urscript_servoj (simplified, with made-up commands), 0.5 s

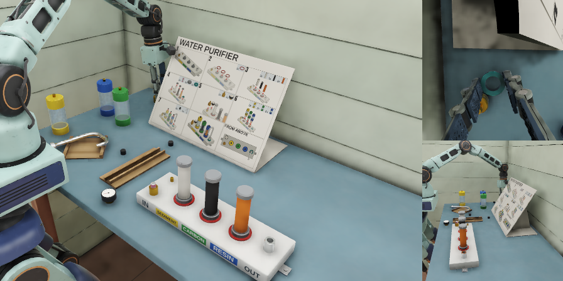R joints -27 56 -19 67 9 58 85, 644 145 903, 4 -13 -99, -96 -29 0, 36. Torso joints 378. Base. Camera -239 -770 1471, 68 52 -52, 63 -78 4
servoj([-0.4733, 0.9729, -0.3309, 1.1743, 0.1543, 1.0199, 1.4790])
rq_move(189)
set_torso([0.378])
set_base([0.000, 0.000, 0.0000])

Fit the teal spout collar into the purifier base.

servoj([-0.5121, 0.6139, -0.3157, 1.6354, 0.0726, 0.9032, 1.2583])
rq_move(195)
